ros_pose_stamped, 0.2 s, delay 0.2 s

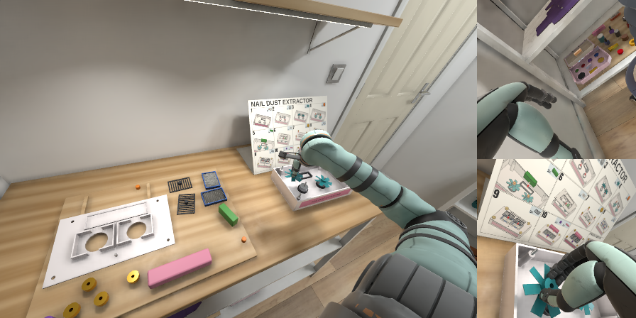R 386 -531 903, 0 1 -100, 56 -83 -1, 13, tips 13 25 104, 17 51 105, 4 51 105. L 70 331 469, 0 0 -100, -100 0 0, 81, tips 13 10 103, 18 -89 104, 3 -89 105. Base. Head -37 31. Camera 160 -55 1325, 58 -51 -63, -59 -80 11
right_pose: {position: {x: 0.3859, y: -0.5307, z: 0.9034}, orientation: {x: -0.956, y: -0.293, z: -0.003, w: 0.005}}
right_gripper: {position: 0.0132}
right_thumb: {thumb_x: 0.0128, thumb_y: 0.0254, thumb_z: 0.1040}
right_index: {index_x: 0.0172, index_y: 0.0511, index_z: 0.1052}
right_middle: {middle_x: 0.0036, middle_y: 0.0515, middle_z: 0.1054}
left_pose: {position: {x: 0.0698, y: 0.3310, z: 0.4692}, orientation: {x: -0.707, y: 0.707, z: 0.002, w: 0.000}}
left_gripper: {position: 0.0806}
left_thumb: {thumb_x: 0.0127, thumb_y: 0.0103, thumb_z: 0.1033}
left_index: {index_x: 0.0178, index_y: -0.0890, index_z: 0.1043}
left_middle: {middle_x: 0.0034, middle_y: -0.0895, middle_z: 0.1053}
base: {forward: 0.0000, left: 0.0000, turn_left: 0.000}
head: {pan: -0.645, tilt: 0.542}

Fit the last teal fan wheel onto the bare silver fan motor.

right_pose: {position: {x: 0.3556, y: -0.5842, z: 0.8821}, orientation: {x: -0.967, y: -0.255, z: -0.004, w: 0.002}}
right_gripper: {position: 0.0000}
right_thumb: {thumb_x: 0.0141, thumb_y: 0.0438, thumb_z: 0.0976}
right_index: {index_x: 0.0169, index_y: 0.0384, index_z: 0.1005}
right_middle: {middle_x: 0.0043, middle_y: 0.0443, middle_z: 0.1023}
left_pose: {position: {x: 0.0699, y: 0.3311, z: 0.4692}, orientation: {x: -0.707, y: 0.707, z: 0.002, w: 0.000}}
base: {forward: -0.0001, left: -0.0001, turn_left: 0.000}
head: {pan: -0.644, tilt: 0.542}
